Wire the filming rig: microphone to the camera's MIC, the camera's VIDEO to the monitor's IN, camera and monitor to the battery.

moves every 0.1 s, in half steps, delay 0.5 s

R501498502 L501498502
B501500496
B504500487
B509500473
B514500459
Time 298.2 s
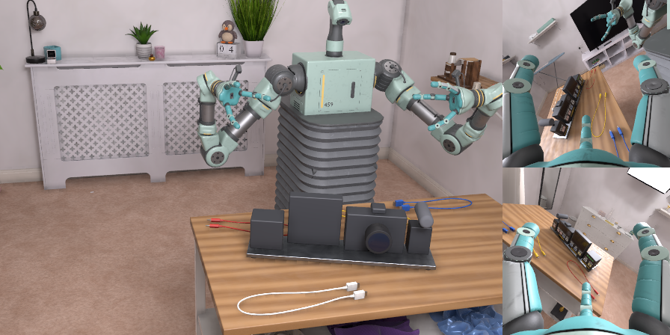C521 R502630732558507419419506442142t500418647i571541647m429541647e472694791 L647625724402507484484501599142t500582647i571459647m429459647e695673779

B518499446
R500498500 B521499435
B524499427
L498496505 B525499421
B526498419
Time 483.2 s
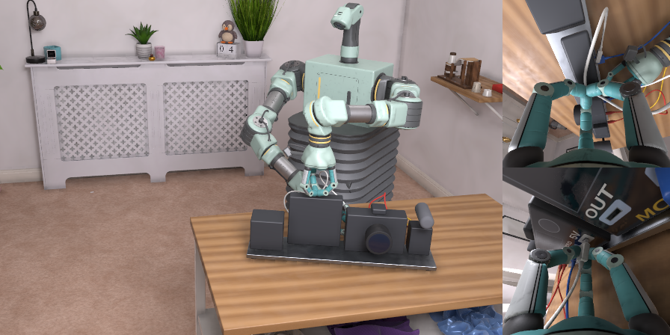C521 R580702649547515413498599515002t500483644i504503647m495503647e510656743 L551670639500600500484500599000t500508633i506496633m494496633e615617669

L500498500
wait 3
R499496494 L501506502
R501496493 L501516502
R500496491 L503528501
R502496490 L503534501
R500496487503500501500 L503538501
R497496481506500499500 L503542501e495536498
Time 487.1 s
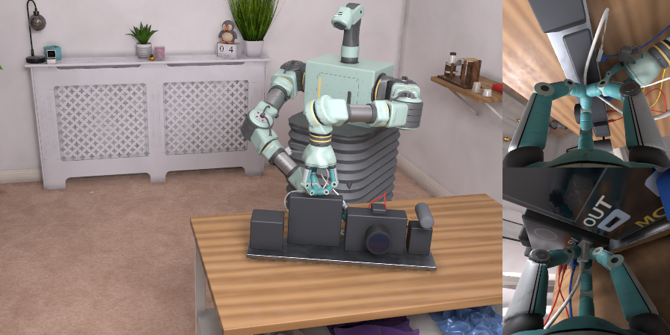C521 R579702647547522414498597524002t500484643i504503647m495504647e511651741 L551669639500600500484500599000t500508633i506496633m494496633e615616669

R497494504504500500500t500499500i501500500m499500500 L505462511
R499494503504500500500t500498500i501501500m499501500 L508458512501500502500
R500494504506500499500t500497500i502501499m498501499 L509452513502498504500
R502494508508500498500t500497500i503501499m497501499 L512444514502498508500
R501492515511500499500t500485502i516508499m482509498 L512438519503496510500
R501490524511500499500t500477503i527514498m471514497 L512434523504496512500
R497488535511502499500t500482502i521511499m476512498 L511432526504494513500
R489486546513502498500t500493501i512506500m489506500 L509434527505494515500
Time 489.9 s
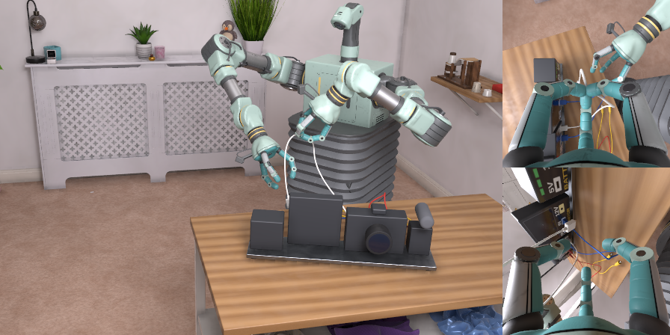C521 R525678691547569445545535582055t500465646i531518647m469518647e478590773 L539637671440578517474460588000t500508633i506496633m494496633e634629667

L498496505501500502500
hold
hold
hold
hold
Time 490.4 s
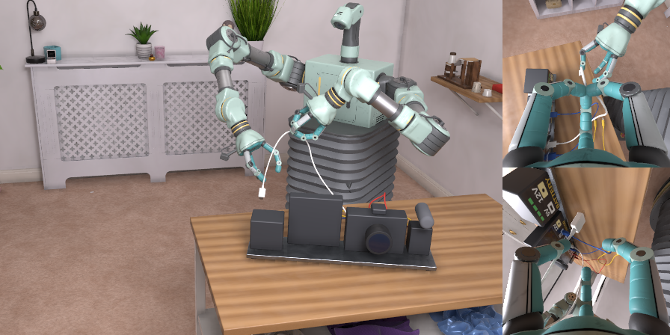C521 R518675688551574456554512583055t500465646i531518647m469518647e482588770 L536637676432571519475454585000t500508633i506496633m494496633e634634667

hold
hold
hold
hold
R501498502
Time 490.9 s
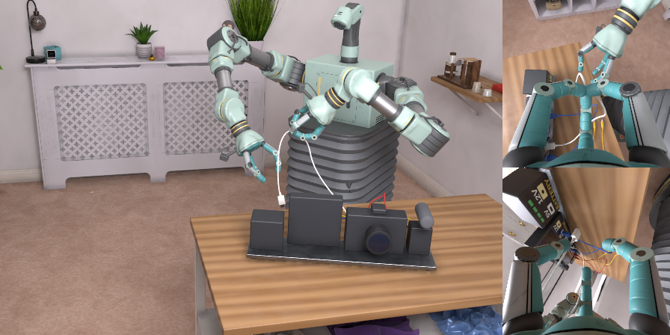C521 R518675688551574456554512583055t500465646i531518647m469518647e482588770 L536637676432571519475453585000t500508633i506496633m494496633e634634667

hold
hold
hold
hold
hold
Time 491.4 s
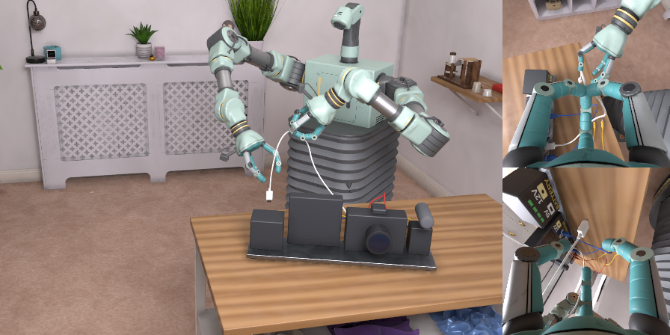C521 R518675688551574456554512583055t500465646i531518647m469518647e482588770 L536637676432571519475453585000t500508633i506496633m494496633e634634667

hold
hold
hold
hold
hold
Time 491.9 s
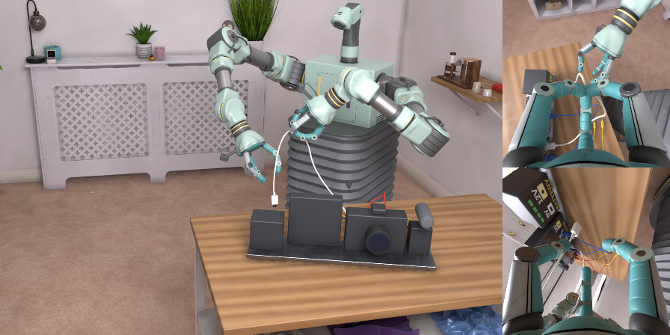C521 R518675688551574456554512583055t500465646i531518647m469518647e482588770 L536637676432571519475453585000t500508633i506496633m494496633e634634667

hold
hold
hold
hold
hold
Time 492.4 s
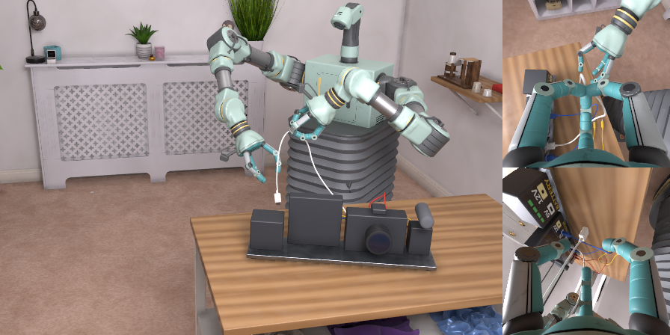C521 R518675688551574456554512583055t500465646i531518647m469518647e482588770 L536637676432571519475453585000t500508633i506496633m494496633e634634667

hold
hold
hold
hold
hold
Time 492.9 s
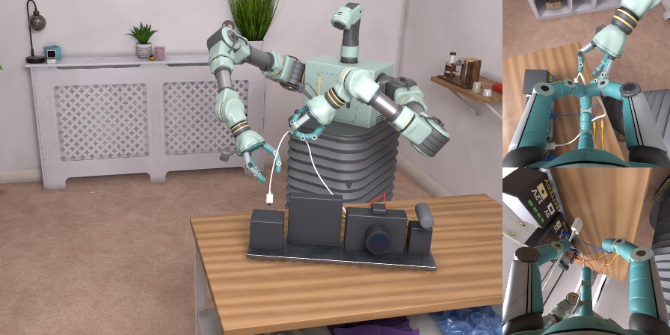C521 R518675688551574456554512583055t500465646i531518647m469518647e482588770 L536637676432571519475453585000t500508633i506496633m494496633e634634667

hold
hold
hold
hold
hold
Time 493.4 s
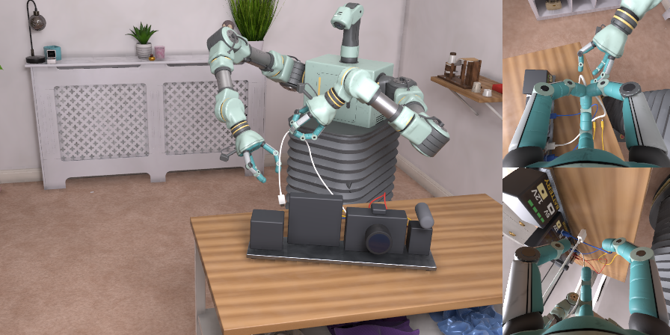C521 R518675688551574456554512583055t500465646i531518647m469518647e482588770 L536637676432571519475453585000t500508633i506496633m494496633e634634667

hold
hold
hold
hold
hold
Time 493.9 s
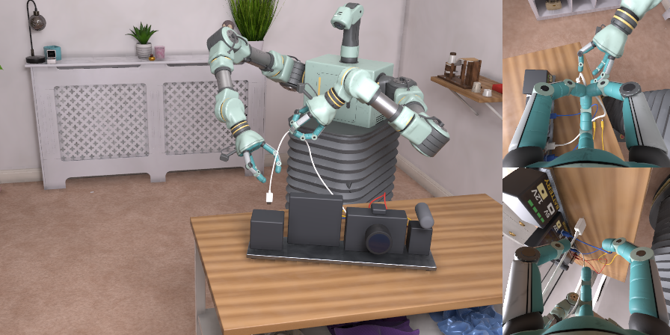C521 R518675688551574456554512583055t500465646i531518647m469518647e482588770 L536637676432571519475453585000t500508633i506496633m494496633e634634667

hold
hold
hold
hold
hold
